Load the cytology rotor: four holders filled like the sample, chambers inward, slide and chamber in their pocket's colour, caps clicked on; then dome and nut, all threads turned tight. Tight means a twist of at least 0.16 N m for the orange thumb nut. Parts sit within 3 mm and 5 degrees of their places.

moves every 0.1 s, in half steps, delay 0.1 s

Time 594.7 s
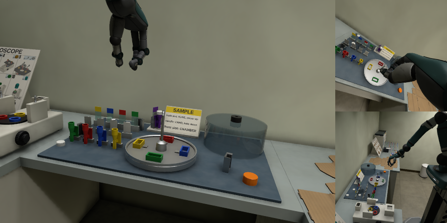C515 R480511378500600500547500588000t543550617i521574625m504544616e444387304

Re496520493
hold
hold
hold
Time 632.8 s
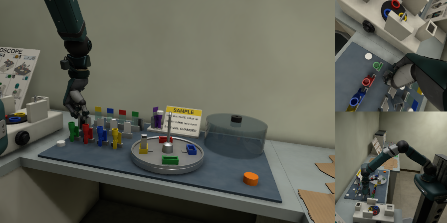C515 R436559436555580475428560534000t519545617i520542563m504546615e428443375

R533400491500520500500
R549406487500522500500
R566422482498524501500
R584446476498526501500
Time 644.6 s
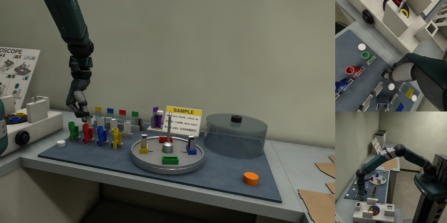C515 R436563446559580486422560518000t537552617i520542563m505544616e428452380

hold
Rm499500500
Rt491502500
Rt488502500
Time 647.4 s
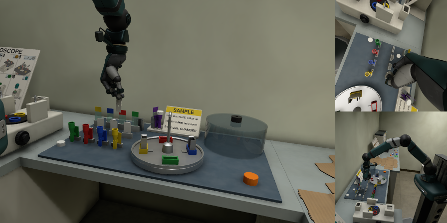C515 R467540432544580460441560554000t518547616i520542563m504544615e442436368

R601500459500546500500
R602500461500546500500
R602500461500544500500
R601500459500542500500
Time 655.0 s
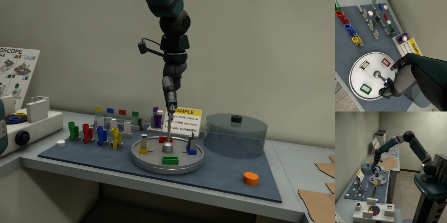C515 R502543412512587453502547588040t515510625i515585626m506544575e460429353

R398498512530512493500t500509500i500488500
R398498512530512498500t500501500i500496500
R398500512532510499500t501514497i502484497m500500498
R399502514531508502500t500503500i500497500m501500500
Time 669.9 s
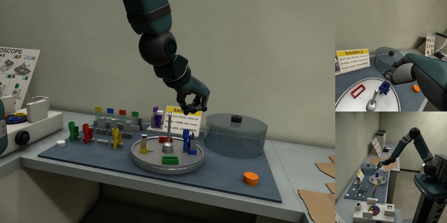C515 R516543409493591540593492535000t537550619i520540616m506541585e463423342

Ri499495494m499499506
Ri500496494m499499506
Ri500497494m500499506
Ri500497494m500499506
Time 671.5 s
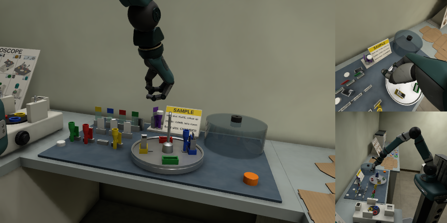C515 R485536428456585529590541516000t539551618i519531595m504544615e451421346

R412522556470520527500i500498493
R417540552469520522500i500498493
R436560541472516515500i500499493
R457574529478514511500i500499493
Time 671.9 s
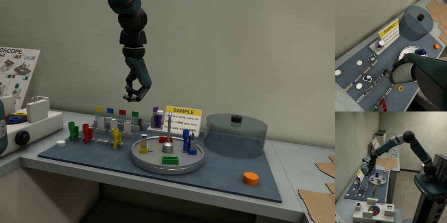C515 R467542439444581518581558492000t539551618i519531591m504544616e448429359

R478568514485510506500i500499493
R491552504492504503500i500499493
R500528500i500499493
R502510499i500499493
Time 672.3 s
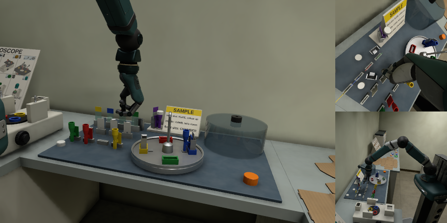C515 R463555442441580513578560482000t539552618i519532588m504544616e448440370

Ri500499493
Ri500499493
Ri500499493
Ri500499493
Ri500500493
Ri500500493
Ri501500493
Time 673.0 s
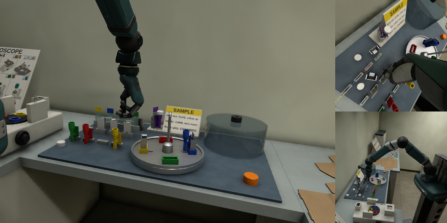C515 R463555442441580514578560482000t539552618i519532584m504544616e448441370

Ri501500493
Ri501500493
Rt498497502
Ri501500493
hold
Ri500500493
Ri500501493
hold
Ri501501493
hold
Ri501501493
hold
Ri500501493
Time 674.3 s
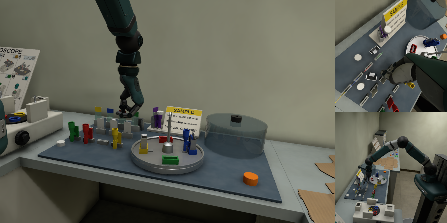C515 R463555442441580514578560482000t539548619i519536576m504544616e448441370

Ri501501494
Ri501502494
R497502500i501503495
R488510501i500503496
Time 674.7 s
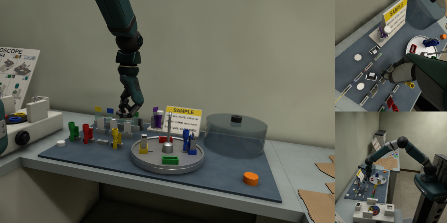C515 R463555442441580514578560482000t538548620i520538569m504544616e448441370

R478522501i500503497
R477532502
R482534503
R491528504t500501500
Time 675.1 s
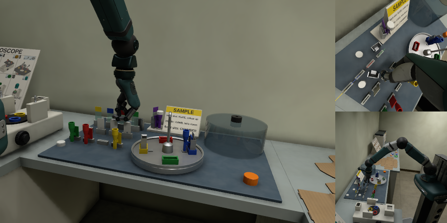C515 R459560442441580514578560482000t537548620i520542564m504544616e447443372

R499518506
R501510504t500501499
Rt500500499
Rt501496500
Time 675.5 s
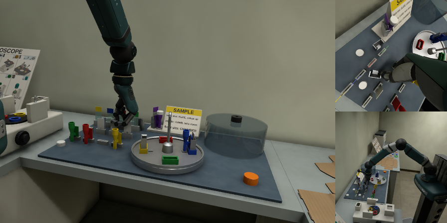C515 R458563443442580514578560482000t537548620i521542564m504544616e447445373

R500506503t501494500
Rt491498501
Rt485502500
Rt486508498
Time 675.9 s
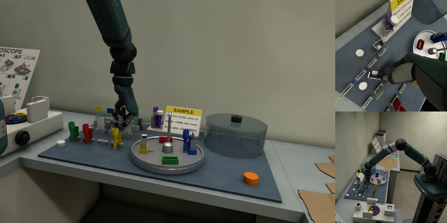C515 R459564443442580514578560482000t536543620i521542564m504544616e447446374

Rt491508497
Rt496506497
Rt496504498
hold
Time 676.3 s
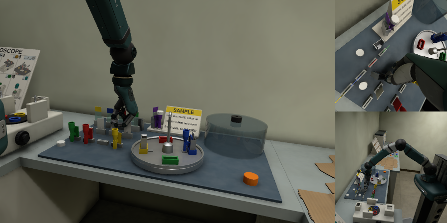C515 R458564443441580514578560482000t522550618i521542564m504544616e447446374

hold
Rt497501500m501500500
Rt495501500
Rt494502499
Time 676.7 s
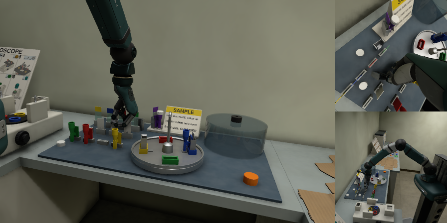C515 R458564443441580514578560482000t519552617i521542564m505545616e447446374

Rt493502499m500498500
R500500503500500500500
Rm500497499
R501500502
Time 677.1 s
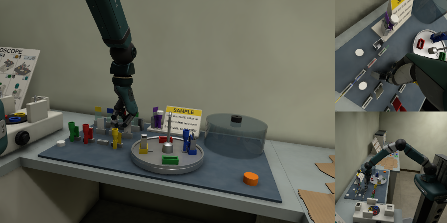C515 R458564443441580514578560481000t518552618i521542564m505545617e447446374

R501488502
R501470504m499499499
R502450503502488499500m499499498
R504436499500472500500m499498497
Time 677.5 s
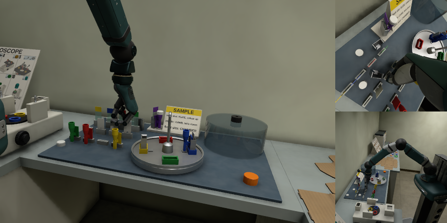C515 R458562443441580514578560481000t518552618i521542564m505545617e447444373

R510434490500456500500m500498497
R517438483500442500500
R523448474500436500500m501497498
R527460469500434500500
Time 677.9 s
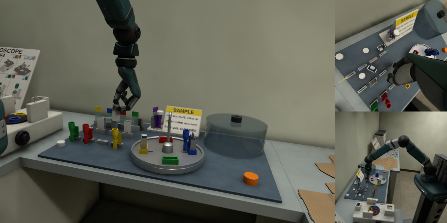C515 R460548441440580497580560505000t516553617i521542564m504545615e447438368

R529472465500434500500
R529482462498434501500
R531488461498434501500
R530494459500434500500
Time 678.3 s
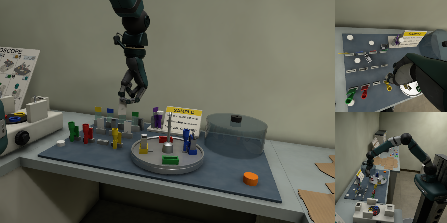C515 R467542432449580469568560541000t516553617i521542564m504545616e449434364

R530498459500434500500
R530500459500434500500
R531500458500434500500
R533502454498434501500
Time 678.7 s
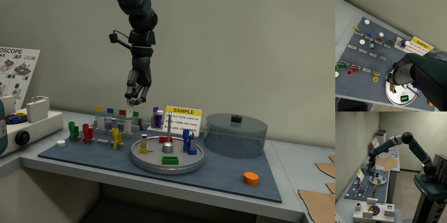C515 R474541423469580449541560569000t516553617i521542564m504545616e452432361

R536504447498436501500
R539508445500438500500
R535518453500450500500
R524528468500466500500
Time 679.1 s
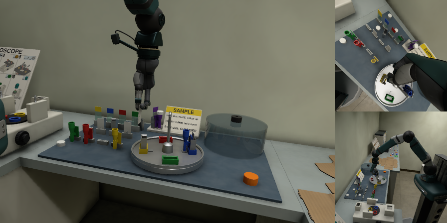C515 R483542411496580440505560580000t516553617i521542564m504545616e454429357

R513526483500482500500
hold
hold
hold
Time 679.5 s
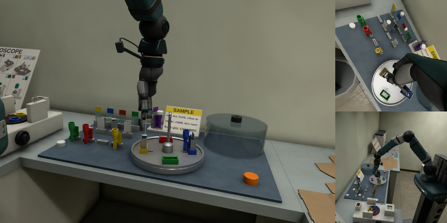C515 R486546407506580440492560580000t516553617i521542564m504545616e456430356

hold
hold
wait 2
R498506497503494498500
R495512494506488495500
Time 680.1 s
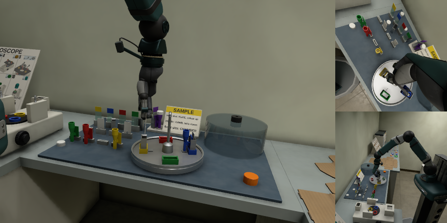C515 R486546407506580440492560580000t516553617i521542564m504545616e456430356

R495514494
R498514497
R500514500
R501512502
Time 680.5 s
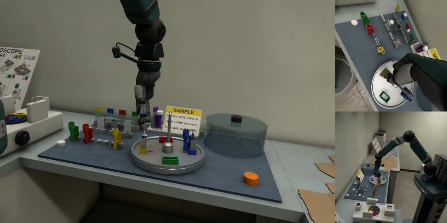C515 R486549406510582443489558581000t516553617i521542564m504545616e456429356

hold
R500502500
hold
hold
R500508500
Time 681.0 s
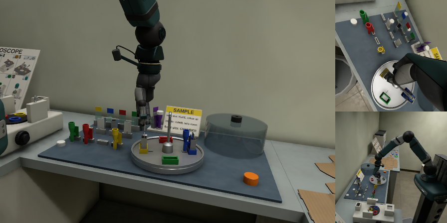C515 R486551406510581443489558581000t516553617i521542564m504545616e456430357

R500518500
R500524500
R500526500
R502524499
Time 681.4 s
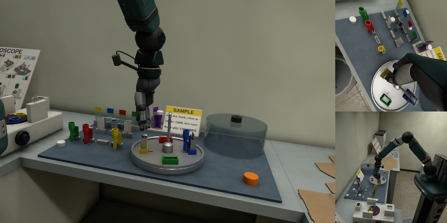C515 R486554406510581443489558581000t516553617i521542564m504545616e457432358

R500518500
R500508500
hold
hold
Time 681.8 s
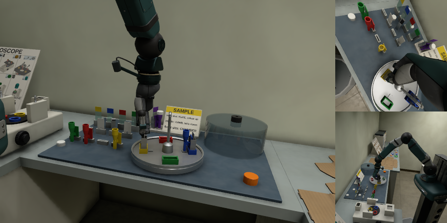C515 R486558406510581443489558581000t516553617i521542564m504545616e458434360

Rt511484507m501499501
Rt511480508
Rt512479507m501499501
Rt513495501
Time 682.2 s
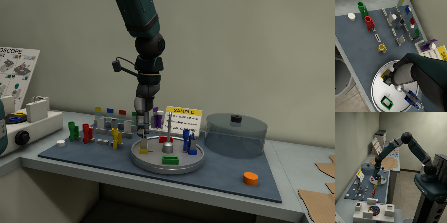C515 R486558406510581443489558581000t525539624i521542564m505544616e458434360

Rt512508497
Rt508511497m500501499
Rt503509497
Rt500506498
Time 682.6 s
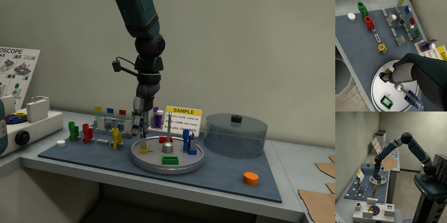C515 R486558406510581443489558581000t538543622i521542564m505544616e458434360

Rt499505498
hold
hold
R503482500t500501499
R503464500
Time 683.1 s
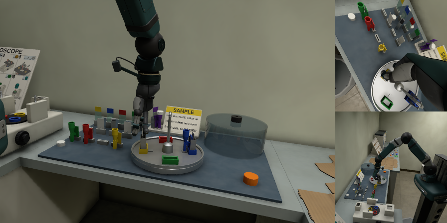C515 R486557406510581443489558581000t537548620i521542564m505545616e458434360

R502452499
R500454500t500501500
R500470500t500501500
Rt500501499
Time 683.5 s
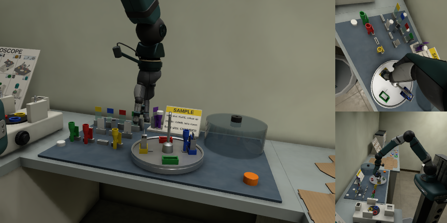C515 R486548406510582443489558581000t537549619i521542564m505545616e456429356

hold
hold
Rt504499500
Rt506499499
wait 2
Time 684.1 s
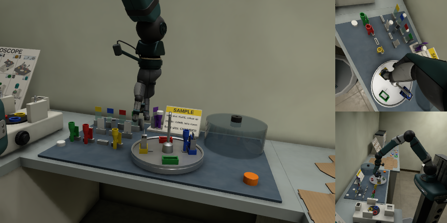C515 R486548406510581443489558581000t540549618i521542564m505545616e456429355

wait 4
Rt500501500
hold
hold
R492500516500518500500
R482500530501540502500
